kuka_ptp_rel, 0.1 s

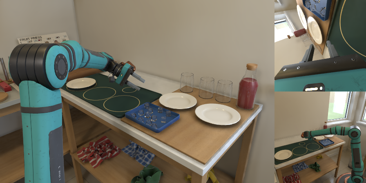R joints -29 11 98 -58 84 21, 746 166 100, 34 -78 -53, -19 49 -85, 44. Camera -60 -451 500, 72 57 -40, 61 -79 -4

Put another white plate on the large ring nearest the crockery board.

PTP_REL {A1 0.87, A2 0.48, A3 1.13, A4 -2.44, A5 -0.11, A6 1.03}
